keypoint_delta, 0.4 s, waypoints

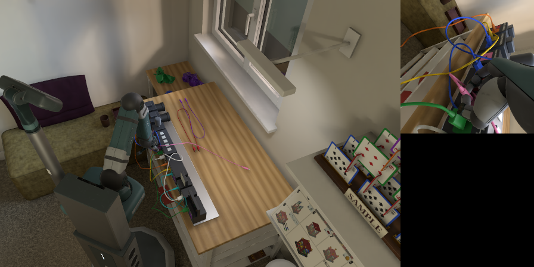R -199 1524 1210, 42 91 3, -27 9 96, 0, tips 17 36 106, 19 55 110, 6 45 63. Base. Camera 2351, 3 75 66, 100 -4 0

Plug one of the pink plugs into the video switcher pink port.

R506499503500500501500500501t504522486i505478483 B500500500
